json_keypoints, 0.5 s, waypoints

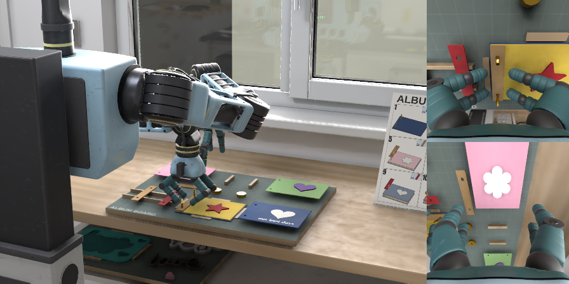R 552 -99 889, 0 0 -100, 100 1 0, 112, tips 19 -64 131, 19 65 131, -19 65 131, -19 -64 131. L 359 -135 820, 0 1 -100, 0 -100 -1, 28, tips 19 22 109, 19 -22 110, -19 -22 109, -19 22 109. Base. Camera -1130 -885 1513, 87 40 -30, 41 -91 -1
{"right": {"points": [551.7, -98.9, 1008.7, 486.3, -99.8, 888.5, 618.0, -98.2, 889.0], "thumb": [18.6, -64.4, 131.1], "index": [18.6, 64.7, 131.0], "middle": [-18.6, 64.8, 131.2], "ring": [-18.6, -64.1, 131.4]}, "left": {"points": [359.5, -136.1, 940.2, 359.3, -159.0, 820.0, 359.4, -111.2, 820.4], "thumb": [18.6, 22.1, 109.4], "index": [18.6, -21.9, 109.6], "middle": [-18.6, -22.3, 109.5], "ring": [-18.6, 21.7, 109.4]}, "base": [0.0, 0.0, 0.000]}

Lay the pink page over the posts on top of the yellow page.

{"right": {"points": [550.9, -77.7, 1005.9, 485.5, -78.6, 885.6, 617.2, -77.0, 886.1], "thumb": [18.6, -64.1, 131.1], "middle": [-18.6, 64.7, 131.2], "ring": [-18.6, -64.0, 131.4]}, "left": {"points": [359.4, -74.8, 1006.3, 359.8, -98.7, 886.2, 359.9, -50.2, 886.4], "thumb": [18.6, 22.4, 109.4], "index": [18.6, -22.6, 109.4], "middle": [-18.6, -22.3, 109.4], "ring": [-18.6, 21.8, 109.3]}, "base": [0.1, -0.1, 0.000]}
